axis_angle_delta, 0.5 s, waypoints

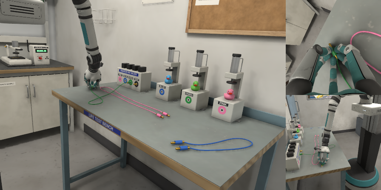R 660 241 23, 35 49 -80, -47 -64 -60, 19, tips 0 -16 147, 17 -5 147, 11 14 147, -10 14 147, -16 -5 147. Base. Camera -247 -849 358, 78 57 -27, 60 -79 7

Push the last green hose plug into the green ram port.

position: 0.0 0.0 -0.2; rotation: 0.09 -0.01 -1.00 0.5; gripper: 0.0; thumb: 0.0 0.5 -0.3; index: -0.9 0.3 -0.4; middle: -0.5 -0.5 -0.3; ring: 0.4 -0.6 -0.4; little: 0.8 0.3 -0.4
